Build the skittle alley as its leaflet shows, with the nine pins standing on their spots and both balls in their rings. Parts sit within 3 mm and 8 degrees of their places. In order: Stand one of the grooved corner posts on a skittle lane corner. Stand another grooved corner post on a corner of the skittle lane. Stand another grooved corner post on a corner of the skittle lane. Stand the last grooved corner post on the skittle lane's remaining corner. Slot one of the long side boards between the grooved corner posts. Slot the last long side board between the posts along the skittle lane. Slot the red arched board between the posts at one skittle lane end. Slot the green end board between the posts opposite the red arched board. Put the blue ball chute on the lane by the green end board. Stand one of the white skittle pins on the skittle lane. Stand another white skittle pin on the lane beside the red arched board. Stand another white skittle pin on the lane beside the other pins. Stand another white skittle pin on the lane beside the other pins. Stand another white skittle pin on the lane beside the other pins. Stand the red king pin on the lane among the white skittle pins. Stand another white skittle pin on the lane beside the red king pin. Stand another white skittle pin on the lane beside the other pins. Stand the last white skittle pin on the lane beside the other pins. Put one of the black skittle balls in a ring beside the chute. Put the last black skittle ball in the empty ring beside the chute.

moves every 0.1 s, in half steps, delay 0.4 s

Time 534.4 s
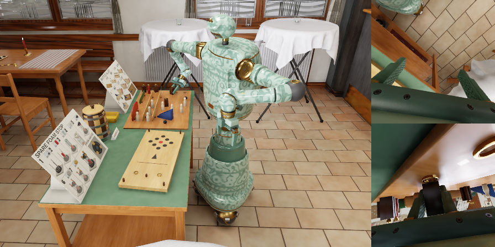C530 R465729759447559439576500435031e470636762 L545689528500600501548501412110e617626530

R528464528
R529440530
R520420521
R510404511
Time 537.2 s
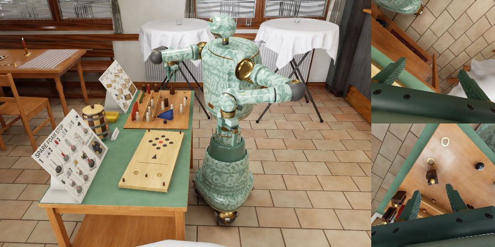C530 R467704760500600500575500434052e449636691 L545689528500600501548501412110e617626530

R501584502
R500574500
R500554500
R502526499
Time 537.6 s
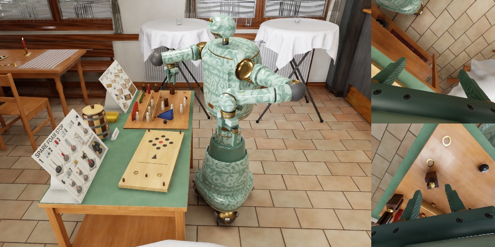C530 R467712760501600500576499435048e449639691 L545689528500600501548501412110e617626530

hold
R500500500
hold
R500500500500500500460
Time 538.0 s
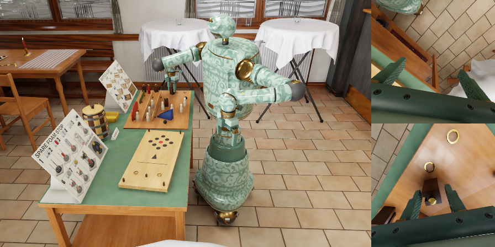C530 R467726760501600499576499435048e450649693 L545689528500600501548501412110e617626530

R500498500500500500460
R500498500500500500460
R501502502500500500490
R501500502500500500490
R501500502500500500490e513536486
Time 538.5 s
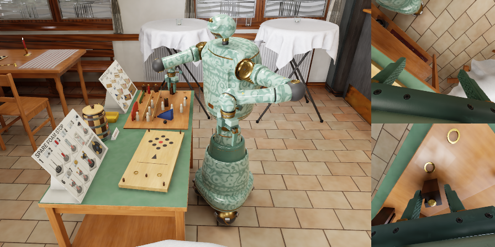C530 R467727760500600500576500435031e451650693 L545689528500600501548501412110e617626530

Re527572474
Re535580477
Re539576484
Re542574489
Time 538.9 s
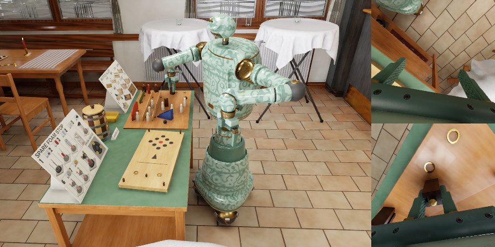C530 R467726760500600500575499434029e451650693 L545689528500600501548501412110e617626530

Re543570496
R501496502e540560499
R500476500e517524502
R496452497e489486501
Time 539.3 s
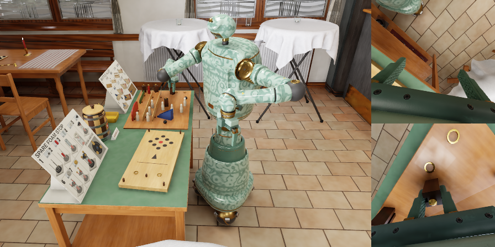C530 R467726760501600500576499435029e458666688 L545689528500600501548501412110e617626530

R480432483500500500500e476460488
R460428467500496500500
R439448449500494500500
R423472436500494500500
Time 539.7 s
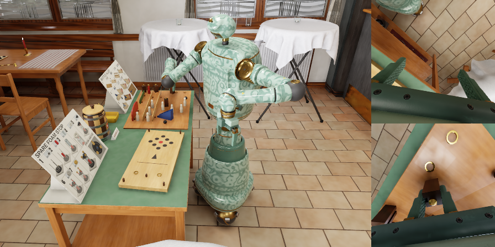C530 R467723760501600500576499435029e465677688 L545689528500600501548501412110e617626530

R418484430500494500500
R419486427500492500500
R420486425498492501500
R423486423498494501500e516482458
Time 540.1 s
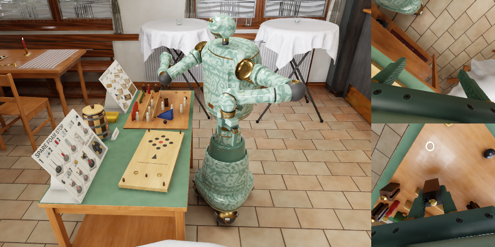C530 R456710751501600500577500437029e461668682 L545689528500600501548501412110e617626530

R427486421500494500500
R431486416500492500500
R435484412499492503500
R441486409499492503500
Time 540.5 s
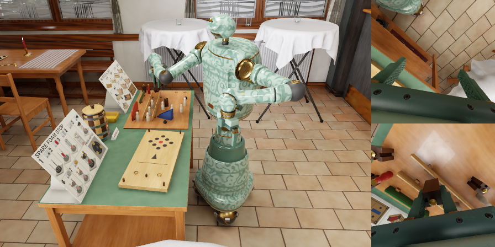C530 R438707735501600500581499441029e464662669 L545689528500600501548501412110e617626530

R448486405498494501500
R455486402500494500500
R465484399500492500500
R473484397498492501500
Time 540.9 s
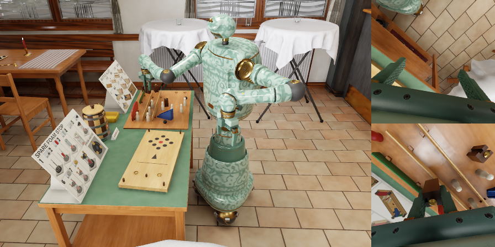C530 R423704716501600501584500445029e468658661 L545689528500600501548501412110e617626530

R478486394499494503500e529526482
R486490392498494501500e532566501
R499500392497492499500e530570509
R507502393497492499500e526552507
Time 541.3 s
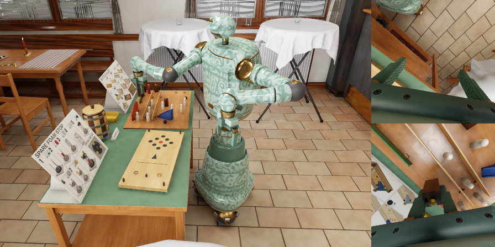C530 R414702694501600501587499450029e472653653 L545689528500600501548501412110e617626530

R513502391497492499500e523540506
R518502393497492499500e521530505
R524504395497492499500e517524502
R526504396498492501500e514518501
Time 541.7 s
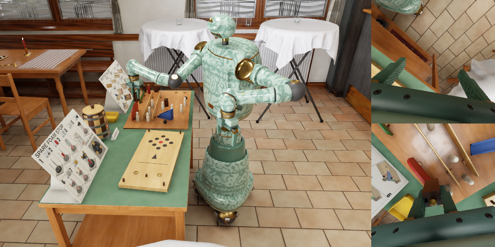C530 R412700670500600501589500454029e479662652 L545689528500600501548501412110e617626530

R530504394500492500500e512512498
R535502395499492498500e508504498
R539504398497492499500e507502496
R542502399497494499500e506496495
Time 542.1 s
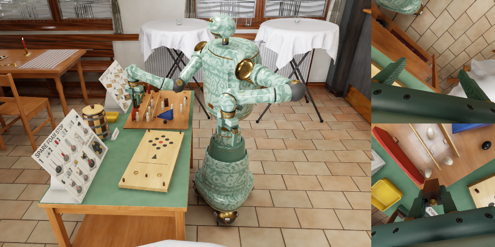C530 R416701646500600501591500459029e483669652 L545689528500600501548501412110e617626530

R544502400497494499500e503492492
R547502401498492501500e500486491
R553502404497492499500e497482490
R559502406497492499500e496476488
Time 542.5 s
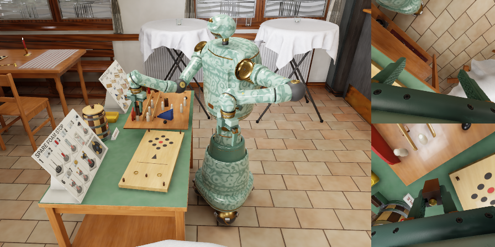C530 R424701623500600501594500465029e485670652 L545689528500600501548501412110e617626530

R562502411497492499500e495472487
R567500413497492499500e495468487
R576502421497492499500e498470488
R584502433497492499500e503478489
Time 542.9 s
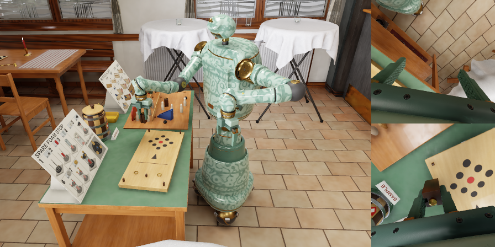C530 R435702601500600501595500470029e485666649 L545689528500600501548501412110e617626530

R592502456497494499500e512510496
R600502484499494498500e518542509
R597504521498492496500e514570531
R589502553499492498500e495576555
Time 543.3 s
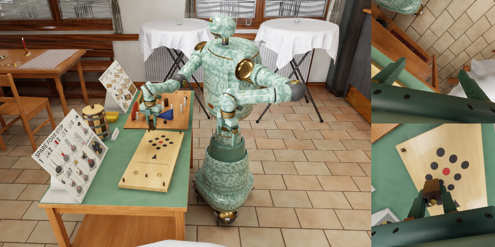C530 R451703583499600501597501475029e485659646 L545689528500600501548501412110e617626530

R576502575501492497500e453552574
R565506585503492496500e420518585
R554520585504492495500e423500581
R544536574504494495500e445500567
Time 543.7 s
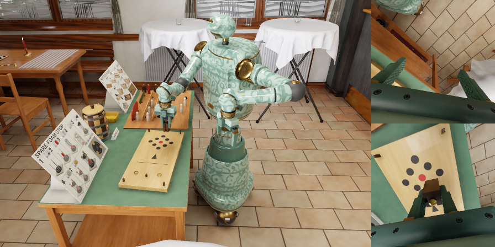C530 R472703582499600499598501479029e488668649 L545689528500600501548501412110e617626530

R528540549503496496500e470504545
R513538525e489508526
R505524509e497506511
Re499502503
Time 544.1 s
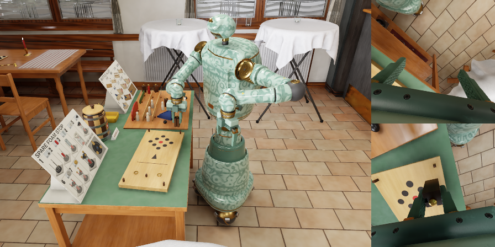C530 R485706600499600499599501484029e475675666 L545689528500600501548501412110e617626530

hold
hold
hold
hold
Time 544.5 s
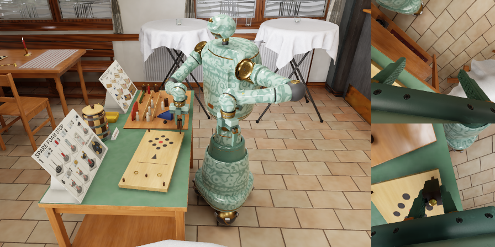C530 R488713604500600500599500486029e472676672 L545689528500600501548501412110e617626530

R501502502
R499506503
R499508503500498500500
R501510502
R501510502
R501510502
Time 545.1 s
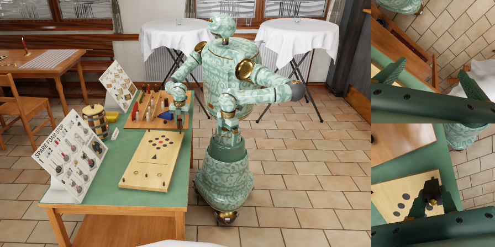C530 R488713604500600500599500486029e472676672 L545689528500600501548501412110e617626530

R501510502
R501512502
R501510502
R500510500
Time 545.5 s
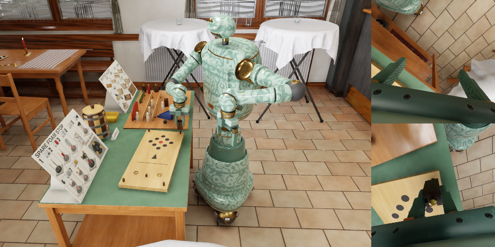C530 R488715605500600500599500487029e473678673 L545689528500600501548501412110e617626530

R500510500
R501510502
R500512500
R500512500e513514502
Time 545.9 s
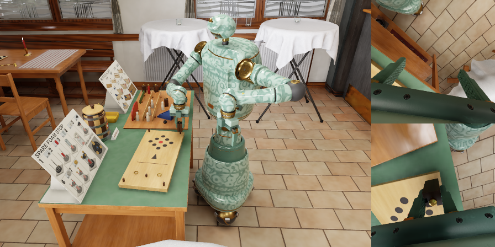C530 R488717605500600500599500487029e474680674 L545689528500600501548501412110e617626530

R500510500
R500510500
R500510500
R500510500
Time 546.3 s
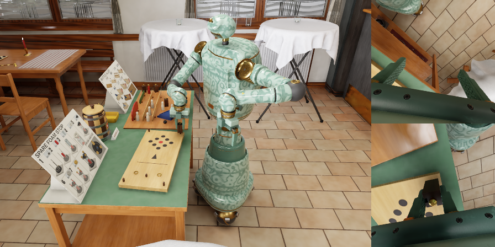C530 R488720605501600500599499487029e475681674 L545689528500600501548501412110e617626530

R500508500
hold
hold
R500500500500500500519
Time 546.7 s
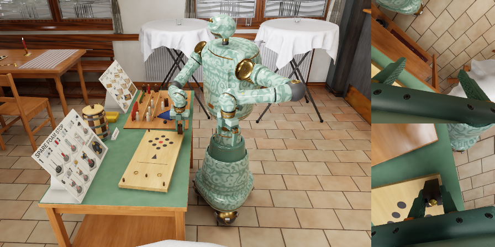C530 R488722605501600500599500487029e477683675 L545689528500600501548501412110e617626530

hold
hold
R500500500
R500492500
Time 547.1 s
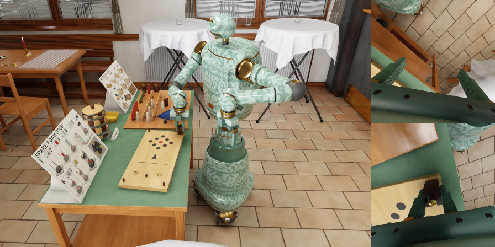C530 R488723605500600500599500487029e477684675 L545689528500600501548501412110e617626530

R500470500
R497446504
R494424514500502500500e445438499
R487418532500506500500e431424514
R471440561502510499500e437442547
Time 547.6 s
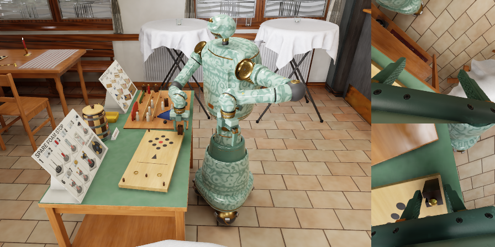C530 R488723605501600500599500487048e477683675 L545689528500600501548501412110e617626530

R458468583502514499500e448468577
R455486594502516499500e459486594
R455496598502516499500e470494602
R456500600502516499500e481494605
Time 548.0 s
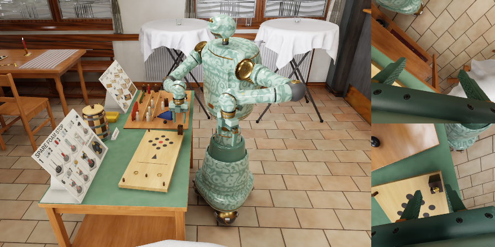C530 R486708608500600500599500485048e466672676 L545689528500600501548501412110e617626530

R457502602502518499500e490494609
R458502601502518499500e499492609
R458502601502516499500e506490610
R458500601502516499500e515488610
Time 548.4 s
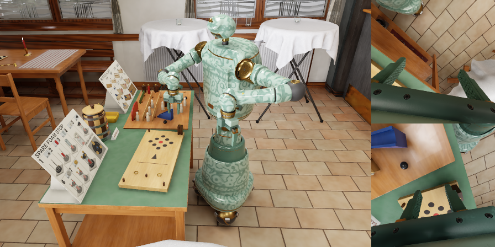C530 R476704627500600500597500474048e457668695 L545689528500600501548501412110e617626530

R459502603502516499500e523486608
R462502604502516499500e529480607
R464500603501518502500e537474605
R464500603501518502500e542466600
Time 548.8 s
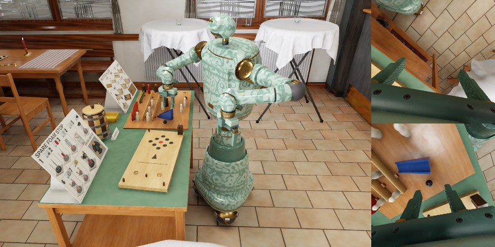C530 R467704649500600500592500462048e457666719 L545689528500600501548501412110e617626530

R465500605502516499500e546456596
R466500604502516499500
R468500603501516502500
R469500604501516502500
